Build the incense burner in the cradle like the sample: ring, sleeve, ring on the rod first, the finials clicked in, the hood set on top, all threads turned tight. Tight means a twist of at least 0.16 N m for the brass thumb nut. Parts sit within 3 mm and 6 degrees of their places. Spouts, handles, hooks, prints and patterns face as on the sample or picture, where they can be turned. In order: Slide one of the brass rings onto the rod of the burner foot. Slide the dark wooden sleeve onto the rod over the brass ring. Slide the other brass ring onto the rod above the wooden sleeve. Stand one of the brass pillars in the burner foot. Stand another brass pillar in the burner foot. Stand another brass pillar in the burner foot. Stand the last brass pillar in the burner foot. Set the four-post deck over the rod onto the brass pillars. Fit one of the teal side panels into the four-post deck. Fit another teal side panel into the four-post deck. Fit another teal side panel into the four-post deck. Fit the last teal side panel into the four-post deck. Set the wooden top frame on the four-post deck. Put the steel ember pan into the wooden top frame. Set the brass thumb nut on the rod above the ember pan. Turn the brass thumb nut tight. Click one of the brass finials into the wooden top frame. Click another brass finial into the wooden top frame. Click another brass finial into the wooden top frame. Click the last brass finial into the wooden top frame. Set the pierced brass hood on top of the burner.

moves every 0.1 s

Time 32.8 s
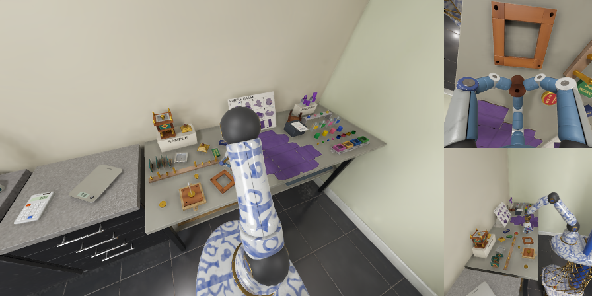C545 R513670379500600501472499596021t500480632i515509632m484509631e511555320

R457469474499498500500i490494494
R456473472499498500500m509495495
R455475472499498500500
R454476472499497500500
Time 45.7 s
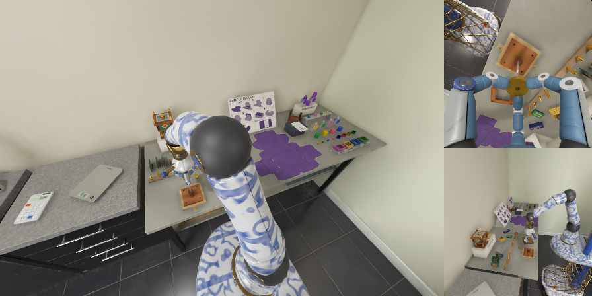C545 R460647347501600499463501593029t500476632i519512632m482510631e500542290

R501501500
hold
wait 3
R500511500501501501500
R500521499501501503500
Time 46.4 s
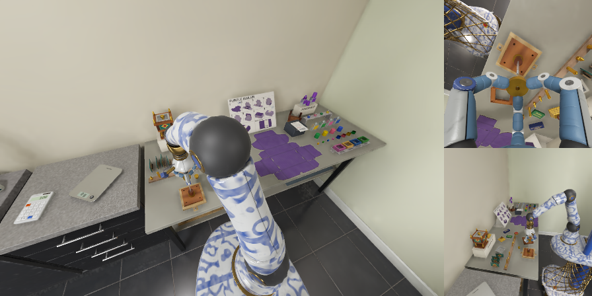C545 R459649347500600500464500593029t500476632i519512632m482510631e499543291

R500523500
R500519500
R500511500
Rt500506497i491494494m507497496
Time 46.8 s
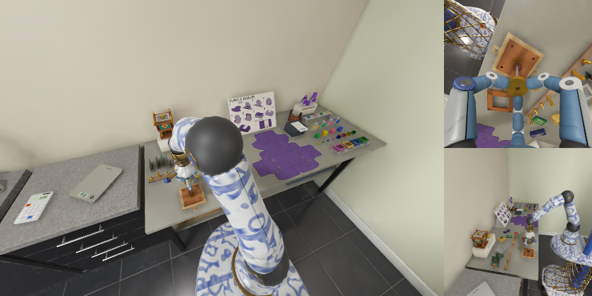C545 R459657347498600500464499593029t500476632i519512632m482510631e497545293

hold
hold
hold
R500501500500499500500
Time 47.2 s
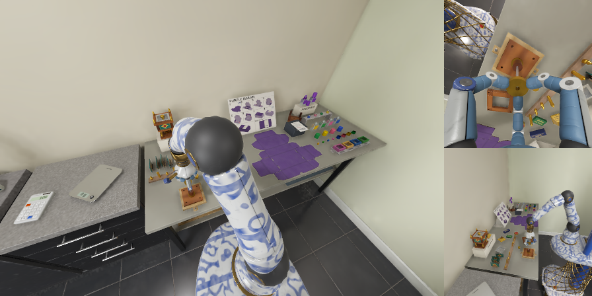C545 R459657347498600500464499593029t500476632i519512632m482511632e497544293

R500503500
R500505500
R499504500
R500502500
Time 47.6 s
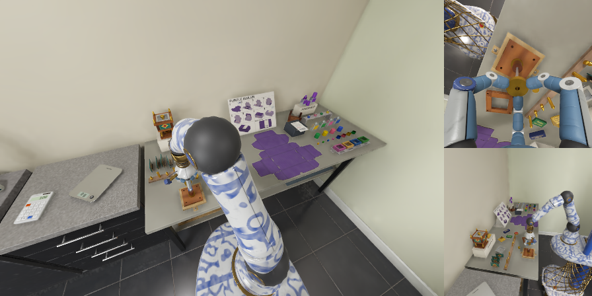C545 R459659347498600500463499593029t500476632i519512632m482511632e496545294

R500501500
hold
hold
R500508500
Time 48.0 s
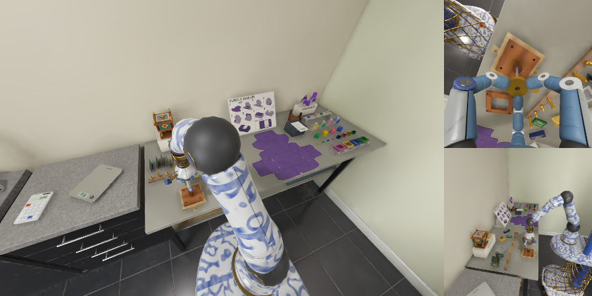C545 R459659347498600500463499593029t500476632i519512632m482511632e496545294

R500517500
R500527500
R500530500501500501500i490494493m508496496
R500529500t500507497i489494493
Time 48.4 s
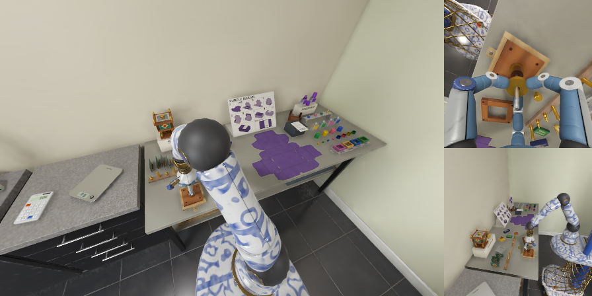C545 R459670347498600501463499593029t500476632i519512632m482511632e492549298

R500523500t500508496i488493492m510495495
R500516500t500509496i487492491m511494494
R500510500m511494493
R500505500
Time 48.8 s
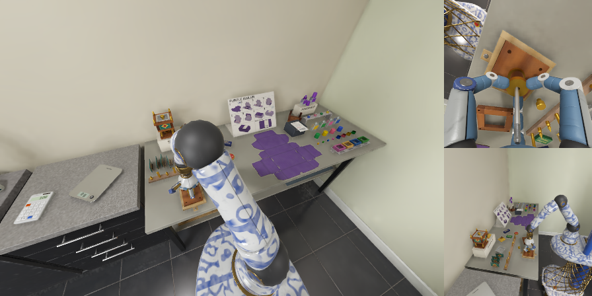C545 R459677347498600501463498593029t500476632i519512632m482511632e489552301

hold
Rt500506497i491494494m507496496
hold
Rm507497496
Rt500499504i497498502m501500504
Rt500481514i515508514m483510515
Rt500456517i539521517m465520517
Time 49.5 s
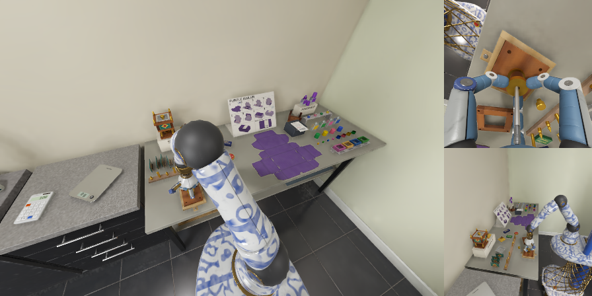C545 R459677347497600501463498593034t500472637i520513636m480512637e489552301

Rt500450511i550527511m454526511
Rt500461501i539522502
Rt500479497m480511498
Rm489506497
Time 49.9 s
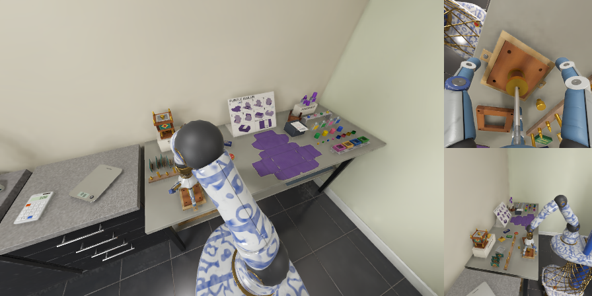C545 R459677347497600501463498593139t500421648i568540648m436537649e489552301

Rt500497499
R500498500t500505499i499499499m499500498
R500489500t500511499i494496499m507496499
R500478500t500514500i491494500m510495500e505491488
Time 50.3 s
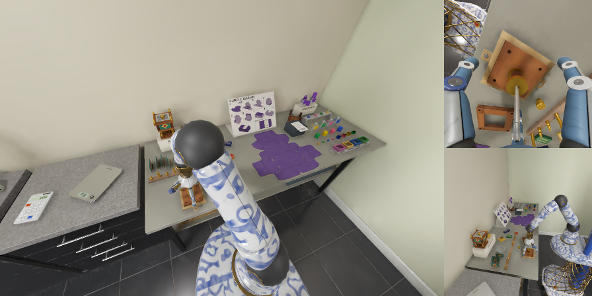C545 R459675347497600501463498593138t500423647i568539647m433538647e490551301

R500465500t500511500i490494500m510495500
R500456500t500508500i490495500m510494500
R500453501i490495500m510494500
R498456503t500504500i490495500m510494500
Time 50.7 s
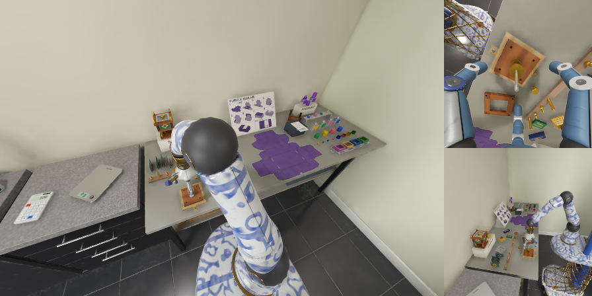C545 R459659347497600501463498593111t500436647i556532647m446531647e496545293

R488471514499502499500t500505500i490494500m510494500
R478487526499505499500t500507500i490494500m510494500
R471503534499507499500t500508500i490494500m510494500
R470512535500508499500t500508500i490494500m510494500
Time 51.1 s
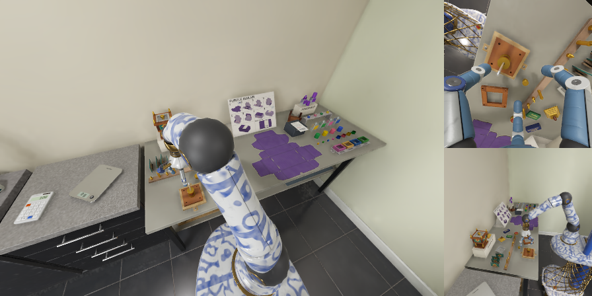C545 R451651356498600500469499595089t500443647i544526647m457525647e492548297

R468518537500510499500t500508500i490494500m510494500
R466522540500511499500t500508500i490494500m511494500
R467523539500510500500t500509500i489494500m511494500
R469522537501508500500t500512500i489494500m511494500
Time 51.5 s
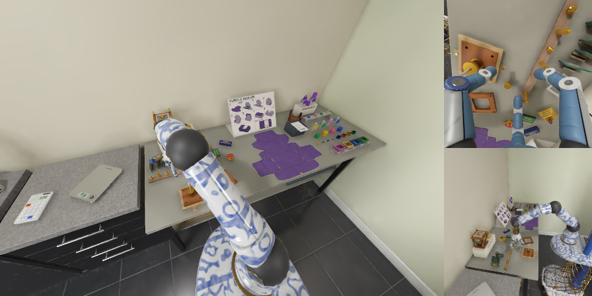C545 R438659372501600499483501599065t500453647i533519647m469518647e479565309

R473520531501506500500t500512500i489494500m511494500
R477520526t500512500i489493500m510494500
R485520517501502501500t500512500i495497500m505497500
R493518509t500512500i495497500m504498500
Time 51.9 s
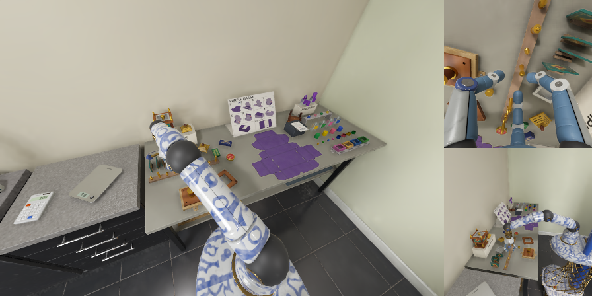C545 R429668382501600499489501599037t500467647i521512647m480512647e473581319

R498512504t500512500
R499506502t500503498i492495497m507496497
R499502501t500501500i499499500m501499500
Rt500502500i498499499m502499499
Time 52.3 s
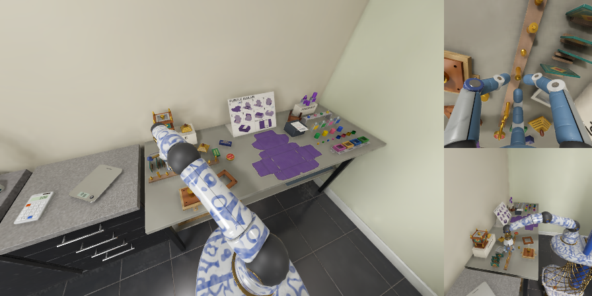C545 R428671383501600500489500599024t500476646i516509646m484509646e472584320

Rt500509498i493496497m507496497
Rt500501500i502501500m498501500
Rt500500501
Ri505503502
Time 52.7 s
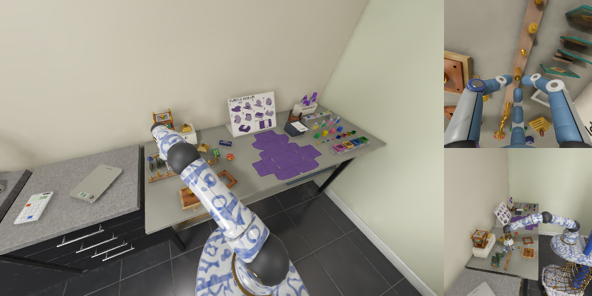C545 R428671383500600500489500599022t500479646i516509645m485509645e472584320

Rt500500501
Rm499501501
R500501500
R501509500
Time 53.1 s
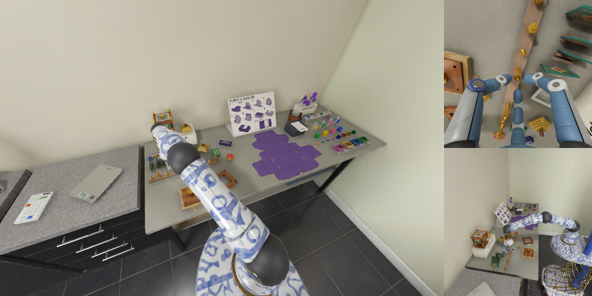C545 R428671384500600500489500599026t500479647i518510646m482511647e472584320

R501517500t500503500i498499500m502499500
R500521500t500506500i496498500m504497500
R500519500m504497500
R500511500500500501500t500506500i496498500m504497500
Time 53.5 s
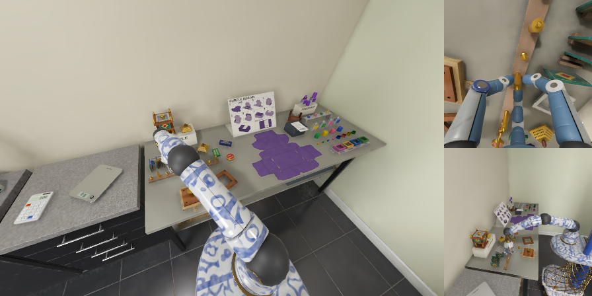C545 R428679383500600500489500599017t500484647i515509647m485508647e472587321

Rt500506500i496498500m505497500
Rt500505500i496498500m505497500
Rt500506500i496497500m505497500
Rt500502499i499499499m502499499
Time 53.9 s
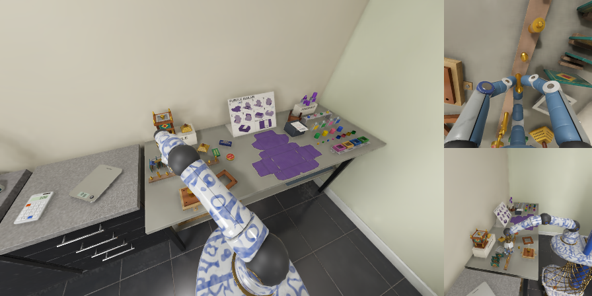C545 R428680384500600500489500599010t500489648i512507647m488507648e472587321

Rt500506497i493496496m508496496
R500498500t500511494i487492492m514492491
R501489499t500514492i483490489m517490488
R502477497i484491490m516490489
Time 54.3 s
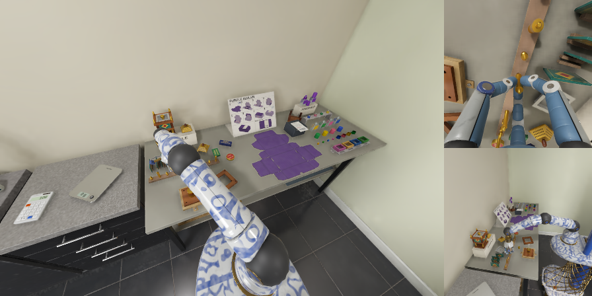C545 R428677383500600500489500599007t500490646i511506646m490506646e472586321

R507466488500499500500
R514460477500498500500t500512493
R523464464501497500500e513447465
R528475456501497500500
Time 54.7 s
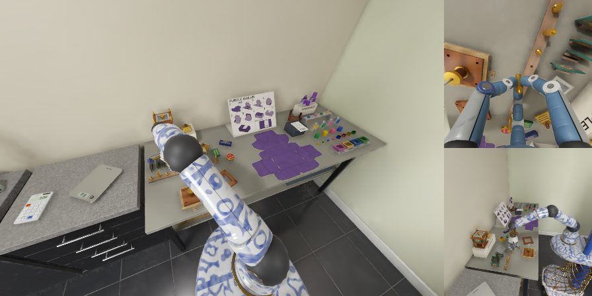C545 R435662373499600501486498599007t500490646i511507646m490506646e476569312

R529486452501497500500
R529495453501496499500
R526510459501497499500
R520523467500498499500
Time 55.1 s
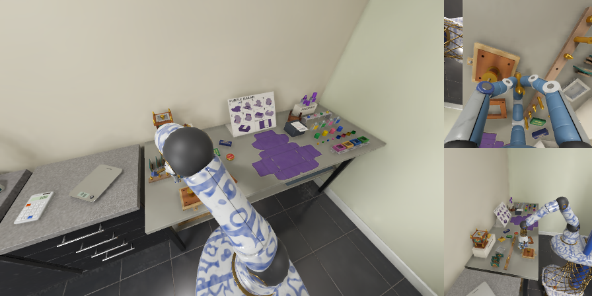C545 R446663355498600504482496598007t500490646i511506646m490506646e484554298

R512526480
R505521492
R501513498
R501506500
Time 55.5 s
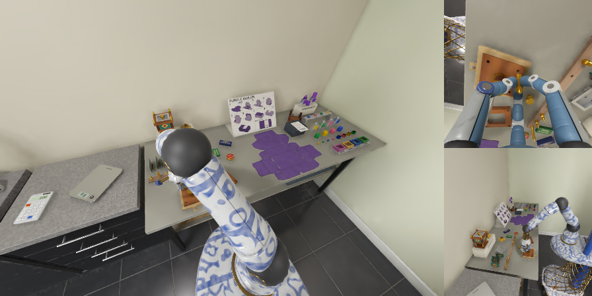C545 R448671351499600503481497598007t500490646i511506646m490506646e483554298

R501502500
hold
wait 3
R500501500
R500503500501499501500
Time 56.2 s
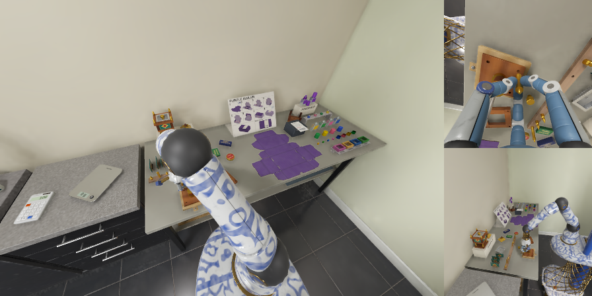C545 R448671351499600503481497598007t500490646i511506646m490506646e483555298

R500505499
R500505499
R500505500
R500505500
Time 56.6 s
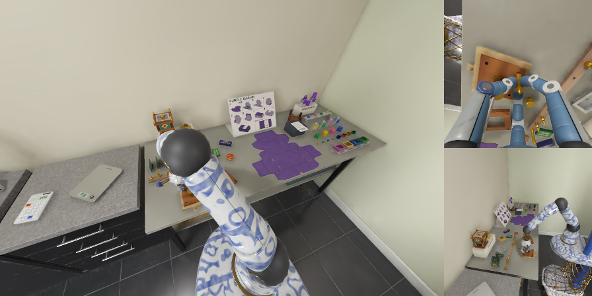C545 R448673351498600504480496598007t500490646i511506646m490506646e483555299

R500505500
R500504500
R500504500
R500505500
